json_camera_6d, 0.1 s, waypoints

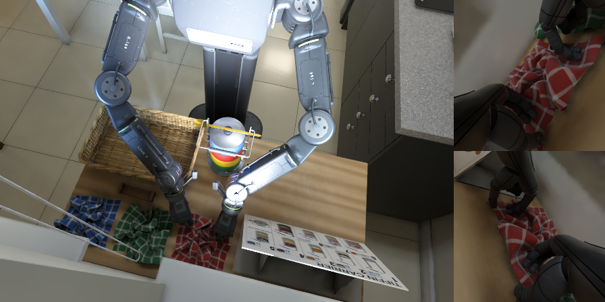R -140 225 1054, -4 42 90, 33 86 -39, 25, tips 13 21 104, 20 59 105, 6 59 105, -8 34 55, -18 33 50. L -11 267 1040, 8 48 87, 46 -79 39, 20, tips 13 -24 104, 20 -56 105, 5 -57 105, -8 -34 55, -18 -33 50. Base. Camera 1069, 4 -42 -91
{"right": {"position": [-0.140, 0.225, 1.054], "rotation": [0.941, -0.287, 0.178, 0.335, 0.859, -0.387], "gripper": 0.025, "thumb": [0.013, 0.021, 0.104], "index": [0.020, 0.059, 0.105], "middle": [0.006, 0.059, 0.105], "ring": [-0.008, 0.034, 0.055], "little": [-0.018, 0.033, 0.050]}, "left": {"position": [-0.011, 0.267, 1.040], "rotation": [-0.883, -0.374, 0.285, 0.463, -0.794, 0.393], "gripper": 0.020, "thumb": [0.013, -0.024, 0.104], "index": [0.020, -0.056, 0.105], "middle": [0.005, -0.057, 0.105], "ring": [-0.008, -0.034, 0.055], "little": [-0.018, -0.033, 0.050]}, "base": [0.000, 0.000, 0.000]}

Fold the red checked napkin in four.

{"right": {"position": [-0.140, 0.226, 1.055], "rotation": [0.942, -0.287, 0.177, 0.334, 0.860, -0.386], "gripper": 0.025, "thumb": [0.013, 0.020, 0.104], "index": [0.020, 0.059, 0.106], "middle": [0.006, 0.058, 0.105], "ring": [-0.008, 0.034, 0.054], "little": [-0.017, 0.033, 0.050]}, "left": {"position": [-0.011, 0.268, 1.042], "rotation": [-0.882, -0.374, 0.286, 0.464, -0.795, 0.391], "gripper": 0.000, "thumb": [0.014, -0.042, 0.098], "index": [0.019, -0.047, 0.103], "middle": [0.005, -0.048, 0.102], "ring": [-0.008, -0.033, 0.053], "little": [-0.017, -0.033, 0.048]}, "base": [0.000, 0.000, 0.000]}
